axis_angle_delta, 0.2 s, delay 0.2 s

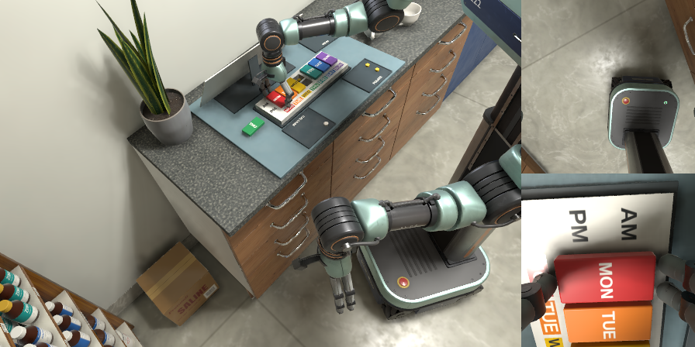R 477 -389 54, 0 0 -100, 51 -86 0, 76, tips 0 -48 145, 12 45 146, -12 45 146. L 522 242 124, 0 0 -100, 0 -100 0, 126, tips 0 75 145, 12 -74 147, -12 -74 147. Base. Camera 641 493 918, -4 -57 -82, -96 24 -13

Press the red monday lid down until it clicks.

right position: -0.5 0.8 2.0; rotation: 0.98 0.20 0.00 0.8; gripper: 7.7; thumb: 0.0 0.0 0.0; index: 0.0 0.1 0.0; middle: 0.0 0.1 0.0
left position: 0.0 0.0 0.0; rotation: -0.55 0.84 -0.01 0.1
base: 0.0 0.0 0.0
